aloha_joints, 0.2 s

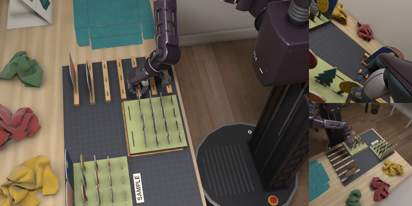R joints 102 28 -121 115 48 -69 108, 504 -58 116, 1 0 -100, 99 -11 1, 7, tips 12 26 105, 13 53 105, 5 37 62, -8 34 56, -18 33 50. Torso joints 657. Base. Camera 571 720 1206, -9 -55 -83, -99 16 0
[1.778, 0.497, -2.106, 2.010, 0.843, -1.208, 1.879, 0.08, 0.012, 0.026, 0.105, 0.013, 0.053, 0.105, 0.005, 0.037, 0.062, -0.008, 0.034, 0.056, -0.018, 0.033, 0.050, 0.657, 0.000, 0.000, 0.000]

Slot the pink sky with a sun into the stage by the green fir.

[1.853, 0.531, -2.077, 2.016, 0.923, -1.197, 1.794, 0.09, 0.012, 0.025, 0.105, 0.013, 0.053, 0.105, 0.005, 0.037, 0.062, -0.008, 0.033, 0.056, -0.017, 0.033, 0.050, 0.656, 0.000, 0.000, 0.000]
